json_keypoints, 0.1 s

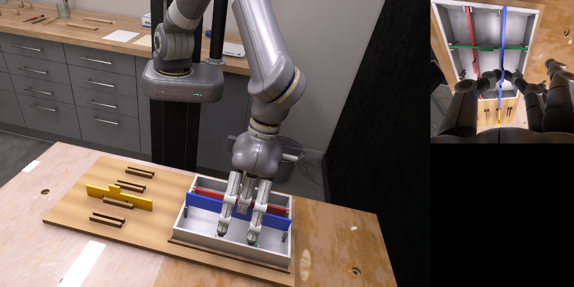R 646 205 972, 12 -8 -99, 96 -25 14, 0, tips 0 -12 175, 30 95 176, 0 9 177, -30 95 176. Camera 1107 81 1455, -81 8 -58, 3 100 9
{"arm": {"points": [632.1, 215.2, 1091.0, 636.7, 207.7, 970.9, 655.9, 202.8, 973.7], "thumb": [0.0, -12.2, 174.6], "index": [30.3, 95.4, 176.3], "middle": [0.0, 8.9, 177.4], "ring": [-30.3, 94.7, 175.9]}}

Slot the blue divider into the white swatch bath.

{"arm": {"points": [633.2, 217.3, 1089.9, 637.7, 209.8, 969.8, 657.2, 204.8, 972.5], "thumb": [0.0, 12.7, 161.6], "index": [30.3, 95.3, 176.4], "middle": [0.0, -29.4, 152.1], "ring": [-30.3, 94.9, 175.6]}}
